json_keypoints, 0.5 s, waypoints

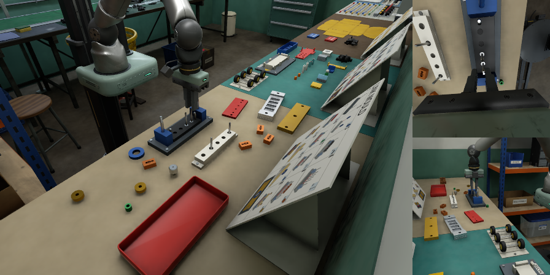R 578 -69 96, 0 0 -100, -100 1 0, 16. Camera 1042 -588 516, -48 62 -63, 79 61 0
{"arm": {"points": [577.6, -68.8, 216.2, 596.0, -69.1, 96.3, 559.6, -68.9, 96.2]}}

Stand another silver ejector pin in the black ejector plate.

{"arm": {"points": [666.0, -113.2, 224.8, 688.0, -113.6, 104.7, 643.6, -113.4, 104.8]}}
